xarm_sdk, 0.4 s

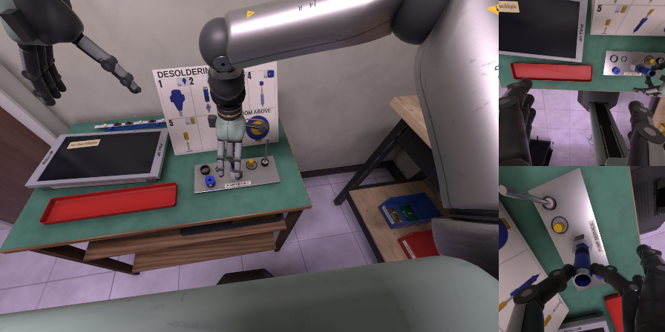R 500 -4 140, 0 0 -100, -97 23 0, 20, tips 0 -19 144, 23 79 144, 0 18 146, -23 79 144. L 497 257 372, 0 0 -100, 0 -100 0, 126, tips 0 76 145, 23 -74 147, 0 -74 147, -23 -74 147. Camera 126 -7 580, 58 -7 -81, -11 -99 0
right.set_servo_cartesian([500.2, -4.1, 140.2, -179.8, 0.1, -103.5])
right.set_gripper_position(132)
right.move_thumb(0.0, -19.0, 144.3)
right.move_index(23.0, 79.4, 144.3)
right.move_middle(0.0, 18.3, 145.7)
right.move_ring(-23.0, 79.4, 144.3)
left.set_servo_cartesian([497.5, 256.8, 371.7, 180.0, 0.1, 0.0])
left.set_gripper_position(850)
left.move_thumb(0.0, 75.7, 144.9)
left.move_index(23.0, -74.0, 146.6)
left.move_middle(0.0, -74.0, 146.5)
left.move_ring(-23.0, -74.0, 146.5)

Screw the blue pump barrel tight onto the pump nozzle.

right.set_servo_cartesian([500.1, -4.3, 137.4, -180.1, 0.5, -156.5])
right.set_gripper_position(32)
right.move_thumb(0.0, -11.0, 141.3)
right.move_index(23.0, 77.7, 144.9)
right.move_middle(0.0, 5.4, 141.7)
right.move_ring(-23.0, 77.7, 144.9)
left.set_servo_cartesian([498.2, 256.6, 371.5, 180.0, 0.1, 0.0])
